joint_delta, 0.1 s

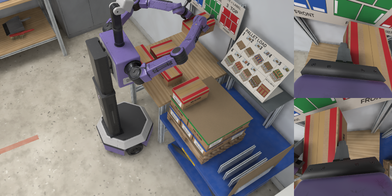R joints 117 18 70 63 96 60 16, 711 -32 387, 55 37 -75, 28 -93 -25, 0. L joints 109 30 82 81 41 76 43, 717 126 388, 79 2 -62, 5 -100 4, 0. Torso joints 682. Base. Camera -351 -1325 1705, 24 55 -80, 90 -43 -2

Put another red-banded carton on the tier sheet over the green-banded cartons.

R510481497523482473601500 L482539522504544439436501 B500500500
